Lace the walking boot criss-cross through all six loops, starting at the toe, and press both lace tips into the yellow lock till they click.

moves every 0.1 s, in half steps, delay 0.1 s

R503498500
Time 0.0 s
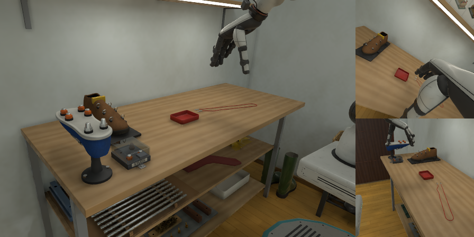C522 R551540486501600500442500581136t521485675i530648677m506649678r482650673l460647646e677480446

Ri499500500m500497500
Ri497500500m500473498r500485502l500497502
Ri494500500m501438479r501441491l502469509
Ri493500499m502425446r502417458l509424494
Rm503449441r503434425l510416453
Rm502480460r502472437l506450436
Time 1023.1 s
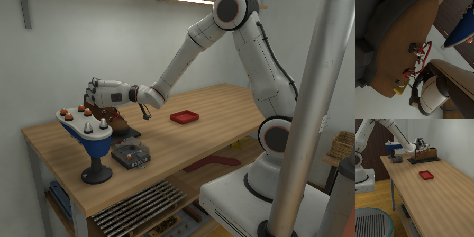C522 R416574498431492572428512432000t523556654i526574658m509564589r485561580l469559572e540494430

hold
hold
hold
hold
R504504499
R504500499
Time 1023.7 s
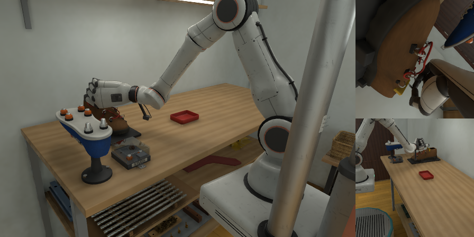C522 R416574498431492572428512432000t523556654i526574658m509564589r485561580l469559572e540494430

R504496499
R504492499
R501492499
R500494500
R500496500
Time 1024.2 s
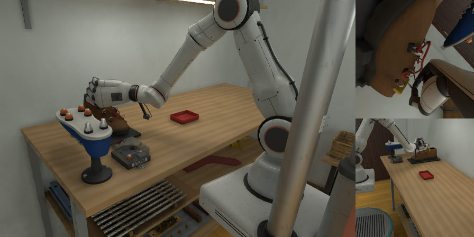C522 R416573497431492572428512432000t524556654i526574658m509564589r485561580l469559572e541493430

R500498500
hold
R503500500
R503502500
R503506500
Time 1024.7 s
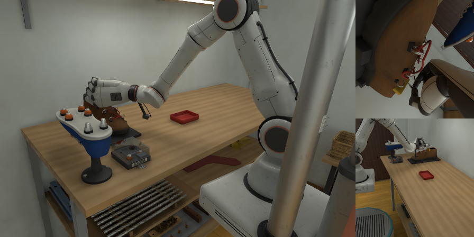C522 R415573498431492572428512432000t524556654i526574658m509564589r485561580l469559572e540493430

R503506500
R504508499
hold
hold
R503502497
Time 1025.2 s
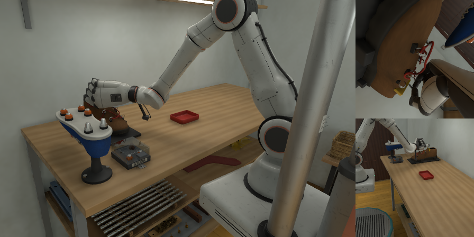C522 R415574498431492572428512432000t524556654i526574658m509564589r485561580l469559572e540494431

R503500497
R504496499
R504492499500498500500
R504490499500490500500
R504490502500482500500
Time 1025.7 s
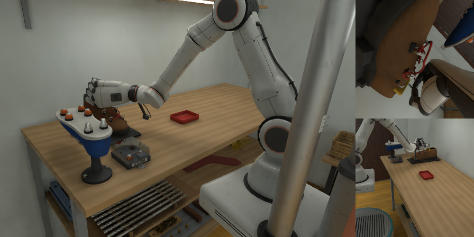C522 R415573497430492571429512431000t524556654i526574658m509564589r485561580l469559572e541494431

R505494506500476500500
R504496507501470501500
R504496504501466501500
R504496504500468500500
R504498504500474500500
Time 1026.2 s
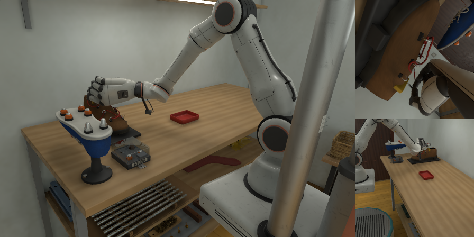C522 R415572497414492550449512415000t524556654i526574658m509564589r485561580l469559572e541498440

R503498503500482500500
hold
R503498500
hold
hold
